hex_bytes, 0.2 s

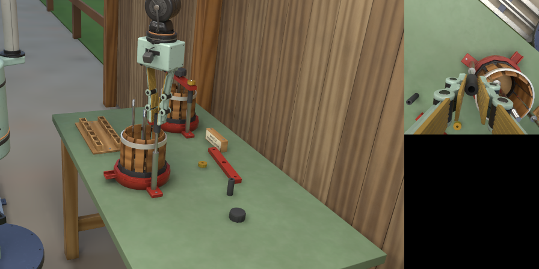R -87 553 1369, 1 100 0, -84 1 55, 20. Base. Camera 832, 4 40 91, 100 -9 0

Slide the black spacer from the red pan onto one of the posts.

8018018D4800800800FFC800800800
